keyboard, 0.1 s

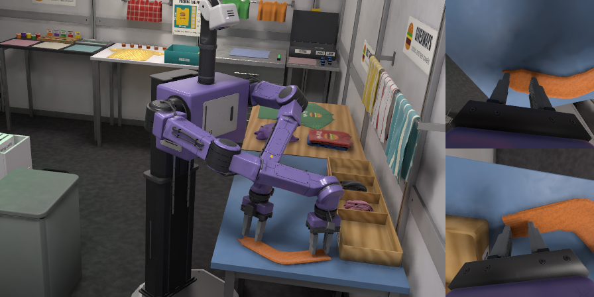R 364 879 1385, 0 100 0, -98 0 -19, 35. L 153 879 1451, -9 99 -10, 75 0 -66, 42. Base. Camera 1709, 2 37 93, 100 -6 0

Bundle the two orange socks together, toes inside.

R> f3 L> a1 f2
